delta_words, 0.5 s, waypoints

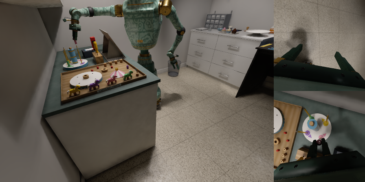R -583 202 1223, -20 93 -31, -83 0 56, 16. L 476 695 1537, 41 89 -22, 16 -31 -94, 110. Base. Camera 1233, -4 55 83, 100 6 0

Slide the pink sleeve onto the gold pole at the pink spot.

R left 1 down 14 near 5 tipleft 1 close 5 L right 0 B500500500
